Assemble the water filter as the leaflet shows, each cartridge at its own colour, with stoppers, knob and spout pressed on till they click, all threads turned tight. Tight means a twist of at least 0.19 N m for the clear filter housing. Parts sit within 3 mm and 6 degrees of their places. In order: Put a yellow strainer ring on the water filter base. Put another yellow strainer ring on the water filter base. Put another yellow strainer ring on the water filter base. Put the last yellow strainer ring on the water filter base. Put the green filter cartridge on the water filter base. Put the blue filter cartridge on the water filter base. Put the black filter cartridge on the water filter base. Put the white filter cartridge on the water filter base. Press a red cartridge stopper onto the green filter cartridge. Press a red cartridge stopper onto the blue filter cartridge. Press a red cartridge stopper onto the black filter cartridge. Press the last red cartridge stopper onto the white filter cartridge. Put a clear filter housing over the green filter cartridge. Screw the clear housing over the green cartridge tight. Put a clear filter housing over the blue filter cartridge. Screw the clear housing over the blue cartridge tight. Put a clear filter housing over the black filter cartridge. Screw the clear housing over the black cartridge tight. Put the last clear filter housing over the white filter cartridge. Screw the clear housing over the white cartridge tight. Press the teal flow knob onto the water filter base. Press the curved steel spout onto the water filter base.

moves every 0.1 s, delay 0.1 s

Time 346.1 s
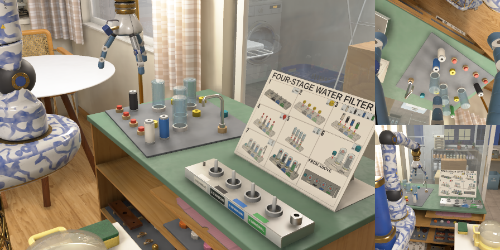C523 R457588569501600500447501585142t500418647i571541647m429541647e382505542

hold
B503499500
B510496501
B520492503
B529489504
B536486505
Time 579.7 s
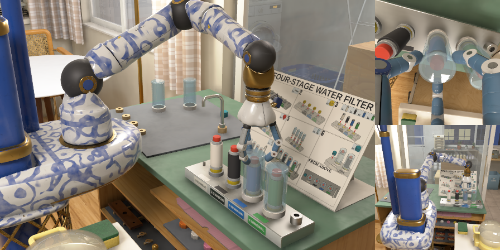C523 R542628496500600500529500404048t500468646i527516646m473516646e498550563

R500501500500559500500e506517506
R501501500501558500500
R501501500501558500500e505516505
R500501499500558500500
R500501500500558500500e504515505
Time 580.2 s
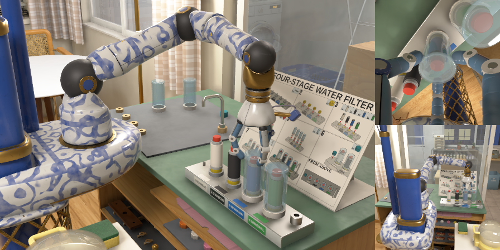C523 R542628496500600500423500437048t500468646i527516646m472516646e501558566

R500501499500558500500
R501501499501554500500e504513502
R501501500500535500500
hold
R500501500500502500500
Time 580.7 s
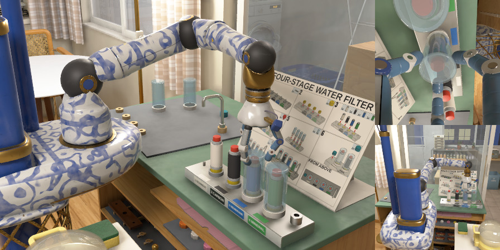C523 R542628496500600499401500516048t500469646i527516646m473516646e503565568

hold
Rt500511497i486491495m513491495
R500500499t500504499i495497499m505497499
Rt500499500i501500500m499500500
R500500499t500499500i501501500m499501500
Rt500498500i502501500m499501500
Rt500498500i502501500m499501500
R500500500500496500500t500496500i503502500m497502500
R500500500500476500500
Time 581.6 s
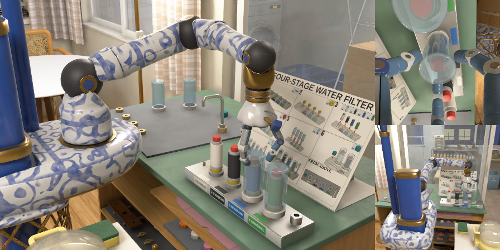C523 R542628496500600500401500516053t500466647i530518647m470518646e503565568

R500499500500455500500i502501500m498501500e497490498
R500499500500444500500
R500499500500442500500e496488498
R500499500500442500500
R500499500499442500500e495486497
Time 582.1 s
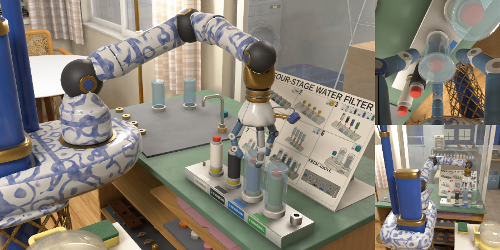C523 R542628496500600500424500435059t500462647i532519647m468519647e501560567

R500499500500442499500
R500500501500442499500e495486495
R500500500500442500500i501500500
R500499500499442500500e495486494
R499499500499442500500
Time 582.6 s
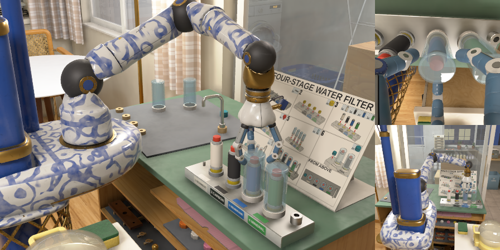C523 R542628496500600500521500402059t500462647i532519647m468519647e498552564

R499499500500442500500e494484492
R500499500500442500500
R500499500500442500500e494485490
R500499500500442500500
R500499500500442500500
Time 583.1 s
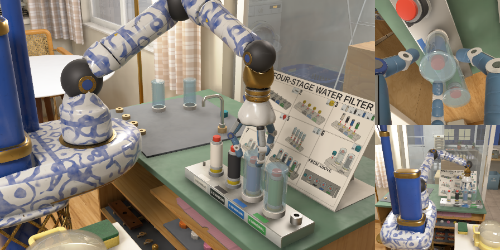C523 R541628496500600500596500472060t500462647i533519647m468519647e495543559

R500499500500442500500e492485488
R500499500499442499500
R500500500499442499500e493487488
R500499500500442500500
R500499500500442500500
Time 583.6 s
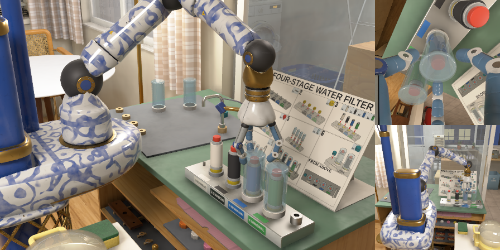C523 R542628496501600500578500563060t500462647i533519647m468519647e491535553

R500499500500446500500e493489487
R500500500500466500500
R500500501499487500500
hold
R499499500500500500500
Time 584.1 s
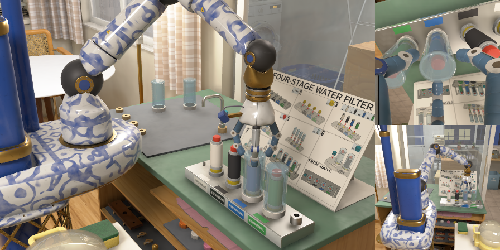C523 R542627496500600499515501599060t500462647i533519647m468519647e488531547

R500500500
Rt500503500i498498500m502498500
Rt500505500i496497500m504497500
R500500500501500500500t500505500
Rt500505500i496498500m504498500
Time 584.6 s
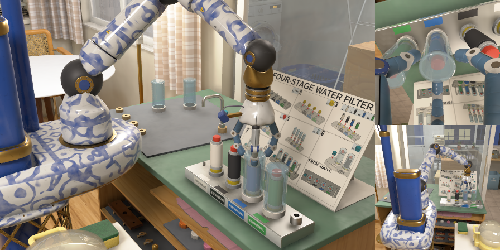C523 R542627496500600500515500599054t500466647i530517647m470517647e488530547

Rt500501500i496498500m504498500
Rt500503499i497498499m503498499
Rt500509497i490494496m510494496
Rt500515495i483490493m517490493
R500500500500504500500t500517494i481489492m519489492
R500500500500524500500
R500500500500546501500e506510513
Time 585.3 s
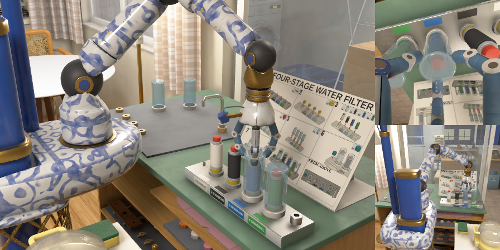C523 R542628496500600501517499598048t500468646i528516646m473516646e488531547

R500500501500556501500
R500500500500558501500e508514516
R500500500500558500500
R500500500500558500500e508515514
R500500500501558500500
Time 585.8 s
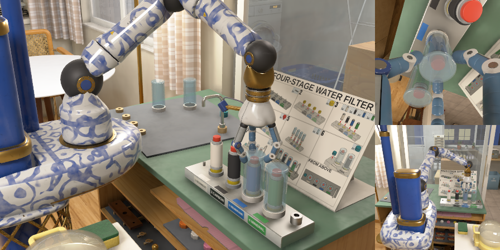C523 R542628496500600500591500542048t500468646i528516646m473516646e492537554

R500500500501558501500e509517512
R500501500500558501500
R500501500500558501500e507517511
R500500500500559500500
R501501500500558500500e507517509
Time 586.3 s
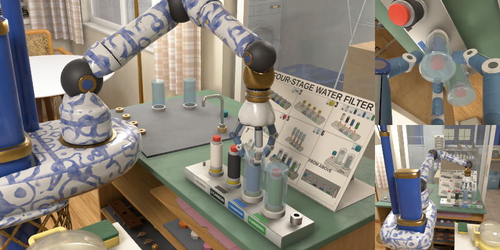C523 R541628496500600500581500441048t500468646i528516646m473516646e496545560

R500501500501558501500m517488493
R500501500501558501500e507517507
R500501499500558501500
R500501500500558500500e505517507
R500501500500558500500
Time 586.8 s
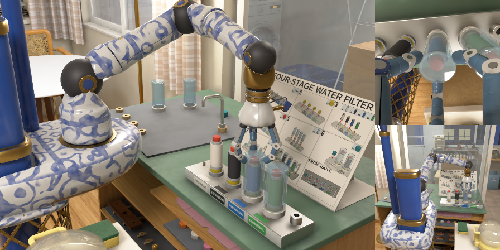C523 R541628496500600500487500401047t500468646i527516646m473516646e499554565

R500501500500558501500e505516504
R500501500501558501500
R500501500501559500500e505515503
R500501499500559500500
R500501499500554501500e504513502
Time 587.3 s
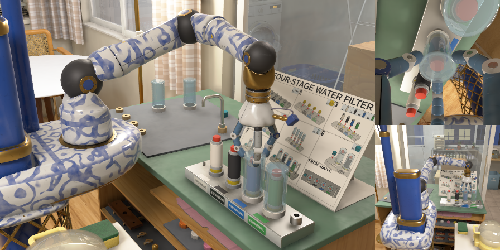C523 R541628496500600501407501464048t500468646i528515646m473516646e502562567

R500501499501535500500i480492493m515485493
Ri478495493m513483493
R500501500500503500500m513481493
Ri477497493m512480493
hold
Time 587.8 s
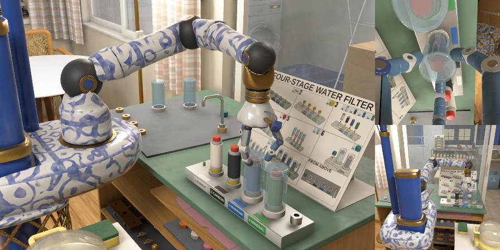C523 R541629496500600500401500515047t500469646i530511646m476520646e503565568

R500501499500502500500i477499493m511478493
R500501499500508500500
R500501500500513500500i476500492m511477492
R501501500501510500500
Ri475503493m510474492
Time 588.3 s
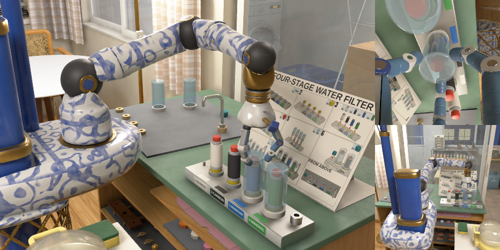C523 R541629496500600500403500524047t500469646i530510645m476521646e503565568

R500500500500503500500i475505493
hold
R500501500500502500500t500512496i481501495m510482494
R500500500500498500500t500504499i494500499m503494499
R500500499500495500500t500499500i501500500m499500500
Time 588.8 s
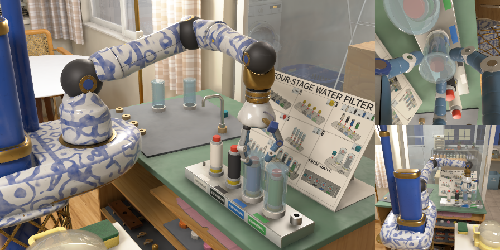C523 R541629496500600501403500525047t500468646i529510645m476521646e503565567

R500500499500497500500t500499500m499500500
Rt500498500i501501500m499501500
R500498500t500498500i502501500m499501500
R500494501500499500500t500494500i505504500m495501500
R498485506500490500500t500493500i505507500m491500500e495492504
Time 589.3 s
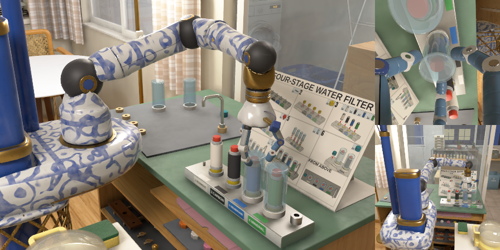C523 R541628496500600501402500519053t500465646i532511646m473523646e503564567

R496477514500480499500i504507501m492498500e490487510
R494477528501472499500i502506501e483484520
R491482541501466499500m498498500e476483529
R489490549501462499500i500502500
R488495553500461499500
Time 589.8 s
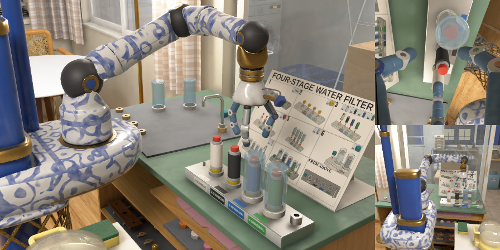C523 R539618510502600502404502474066t500459646i536520647m465521646e496558576

R488498554500460499500e464488533
R487500554500460500500e463490530
R487500554501460500500e463489526
R488500554501461499500e462489523
R488500554501461498500e461490520
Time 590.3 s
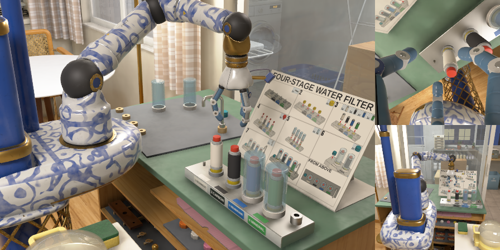C523 R533618539502600503447503416066t500459646i536520647m465521646e476551593

R487501554501460499500e461490516
R487500554500460499500e462490513
R488500553500461498500e464491510
R488500554501461498500e466492507
R488500554501460498500e468493505
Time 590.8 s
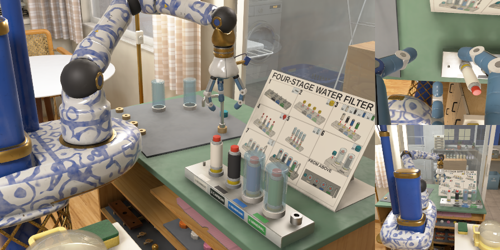C523 R527618568503600504517503402066t500459646i536520647m465521646e455546602

R488500554501460498500e471493503
R487501554501461498500e474493502
R488501553500461497500e477495501
R488500553500461497500e480496500
R488500554501461497500e483497500
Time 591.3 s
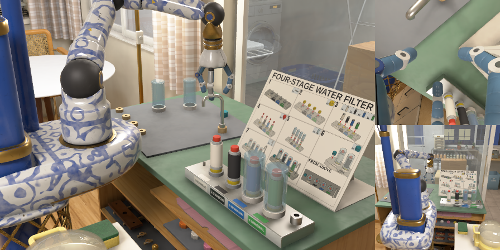C523 R521618597503600505579501439066t500459646i536520647m465521646e440543605

R488500554501460497500e487498500
R488500554500460497500e490499500
R488500553500461497500e493501501
R488500553500461496500e495502502
R488500553501461496500e498504503
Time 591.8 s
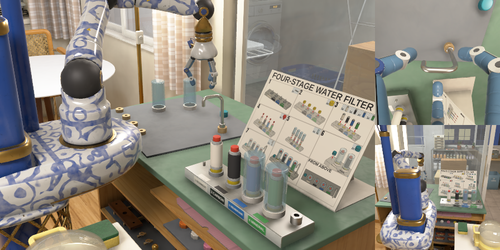C523 R515618626504600507600495508066t500459646i536520646m465521646e434543605

R488500554501461496500e502506504
R488500554500460496500e505508505
R488500553500460496500e508511506
R488501553500461496500
R489501553500461496500
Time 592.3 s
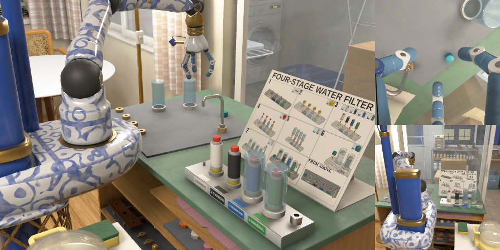C523 R508619655505600509568490573066t500459646i536520646m465521646e435547608

R489502553500462496500
R490504548500465496500
R492507541501469496500
R494511530501475497500
R497513520501481498500
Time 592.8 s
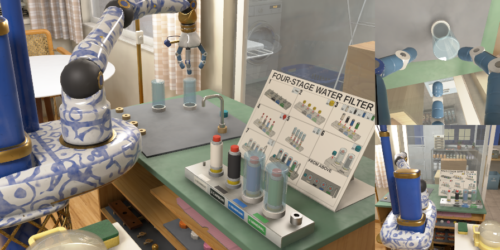C523 R503621680506599510510489599066t500459646i536520646m465521646e445558612

R499509510501490499500
R500503503501497500500
hold
hold
R501500500500500500500
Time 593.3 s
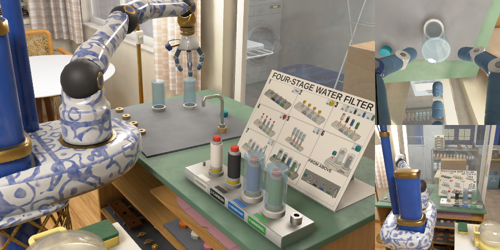C523 R502624684506599511497489599066t500459646i536520646m465521646e448562613

hold
R500507500
R498521500e493510506
R498529500499500500500e493513505
R499527500e496511504
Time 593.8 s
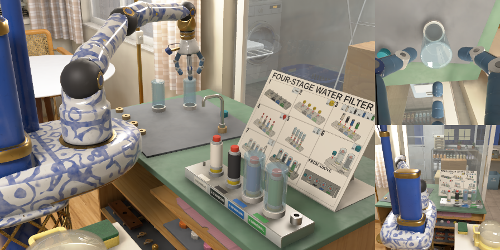C523 R502628684506599511497489599066t500459646i536520646m465521646e448564614

R500518499
hold
R500502500
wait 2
Rt500505500i496498500m504497500
R500500500
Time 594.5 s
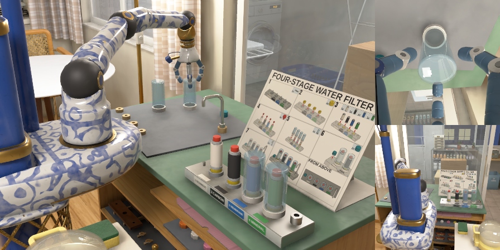C523 R502636684506599510496490599066t500459646i536520646m465521646e447568615

Ri496498500
Rt500505500i496498500m504498500
Ri496498500m504498500
Rt500505500i496498500m504498500
Rt500499500i496498500m504498500
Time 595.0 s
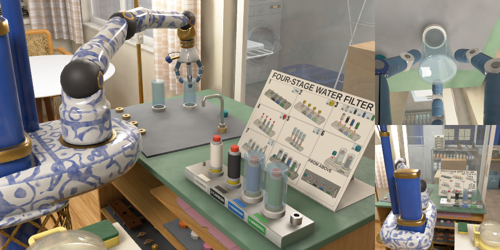C523 R502636684506599510496490599053t500466646i531518647m470517646e447568615

Rt500499500i500499500m501499500
Rt500506498i493496498m506496498
Rt500514496i486492495m513493495
Rt500518494i480489491m519490492
R500497500t500516495i481489492
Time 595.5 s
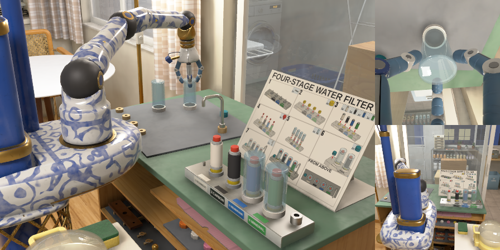C523 R502636684506599510496490599049t500467646i529517646m472516646e447568615

R500485500i481488492m518489493
R500471499
R500458496500501500500
R501451492
R503451483500501500500
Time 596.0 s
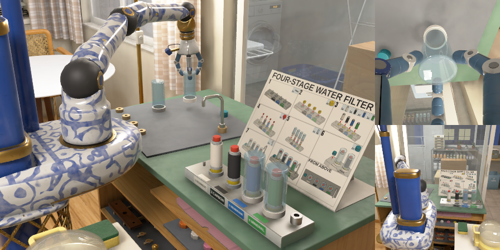C523 R502626684506599511497490599048t500468646i528516646m473516646e447563613

R505454472500501500500e487468489
R506462461500502500500
R508472453
R509481447499501500500
R510487445499501500500e483470481
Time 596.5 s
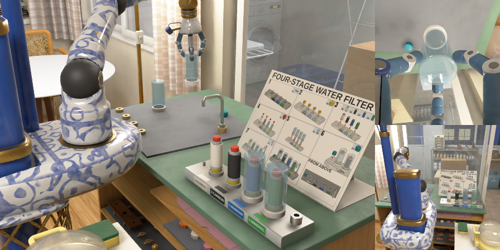C523 R505604667507599511499489599048t500468646i528516646m473515646e440545606

R510490444499502500500e486474481
R510491445e490475480
R510491444499502500500e494476479
R510491448e496479480
R506494466
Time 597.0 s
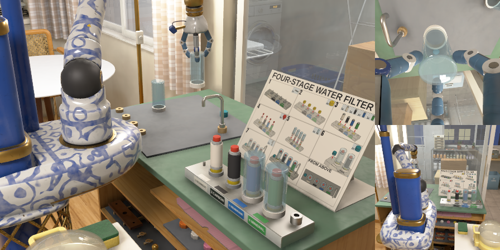C523 R509599638507599512502488599048t500468646i528516646m473515646e433530595

hold
hold
hold
R505496477499501500500
R509492454
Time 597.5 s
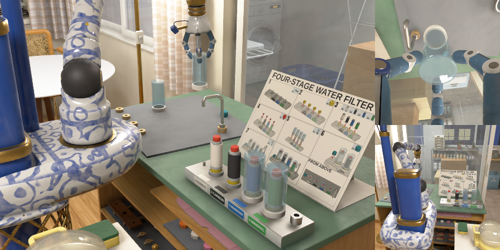C523 R511597630507599511502489599048t500468646i528516646m473515646e432526591

R510489443500501500500e501482476
R510490444500502500500i482487492m517490493e501484477
R510491446e503485476
R510490445499501500500e505486476
R510490444499501500500e505487476
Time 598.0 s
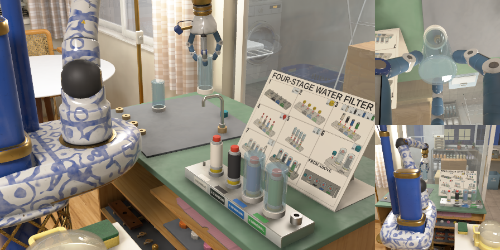C523 R515593603507599511505489599048t500468646i528516646m473516646e433517579

R510490444499502500500e506488477
R510490445e508490478
R510490445e509492479
R510490445499501500500e510493479
R511490445500502500500e511494479
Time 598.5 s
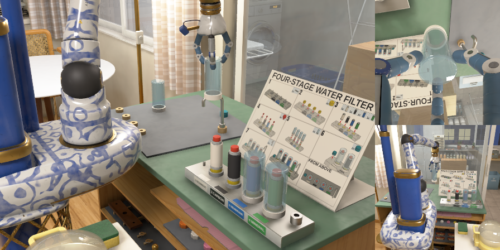C523 R520588574507599511507489599048t500468646i528516646m473516646e436511566

R511490444e512495480
R510490445499501500500e513496482
R510490445499502500500e515497484
R511491445e518499487
R511494445e522502491
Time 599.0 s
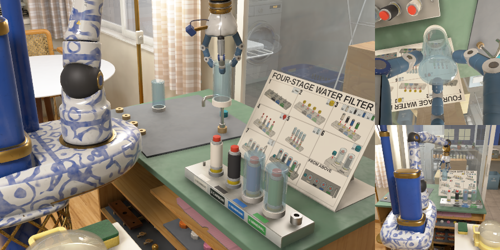C523 R525583544507599511510489599048t500468646i528516646m473516646e442509555

R511499446499502500500e525505495
R510512450e529508498
R508525457499502499500e530509499
R506535471e525509501
R503539484e520509503
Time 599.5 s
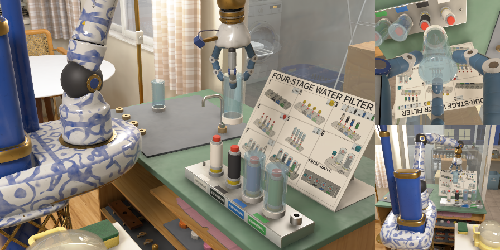C523 R530586517507599510513489599048t500468646i528516646m473516646e457512552

R501535494499501499500
R500527499
R499515501
hold
R500499500500500500500
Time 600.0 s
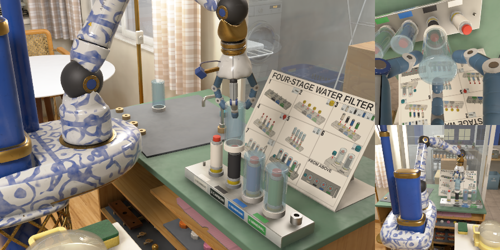C523 R530602513508599510514489598048t500468646i528516646m473516646e464515553

R500499500
hold
hold
hold
R501505501499500500500
R502512501497500501500
